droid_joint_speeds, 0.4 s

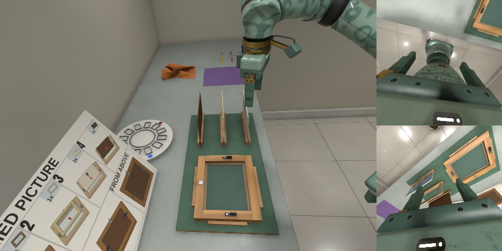R joints 141 65 -111 109 -112 122 -157, 447 -340 245, -1 0 -100, 38 92 0, 80. L joints 147 26 -98 117 163 -102 118, 342 67 296, 0 0 -100, 0 -100 0, 110. Torso joints 251. Base. Camera 543 185 572, 14 -76 -63, -99 -9 -12

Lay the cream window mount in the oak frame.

[-0.25, 0.03, 0.00, -0.36, -0.17, -0.13, 0.84, 0.46, 0.00, 0.00, 0.00, 0.00, 0.00, 0.00, 0.00, 0.00, 0.000, 0.000, 0.000, 0.000]
